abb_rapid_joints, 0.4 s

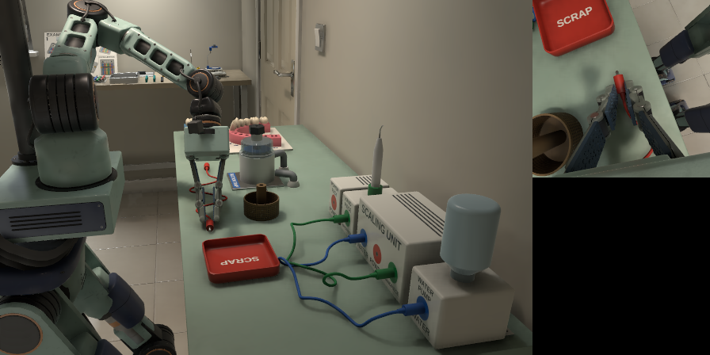R joints 85 -69 100 141 52 52 68, 282 -2 28, -5 -52 -85, -100 9 1, 15. Torso joints 357. Base. Camera 222 -914 450, 18 92 -35, 98 -20 0
MoveAbsJ [85.2,-68.6,99.8,140.9,51.6,51.8,68.4], vmax, fine, tool0;
g_MoveTo 14.8;
Set_torso [357.2];
Set_base [0.0,0.0,0.0];

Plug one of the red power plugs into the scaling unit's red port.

MoveAbsJ [85.3,-68.6,99.8,140.8,51.6,51.8,68.4], vmax, fine, tool0;
g_MoveTo 0.0;
Set_base [0.1,0.0,0.0];
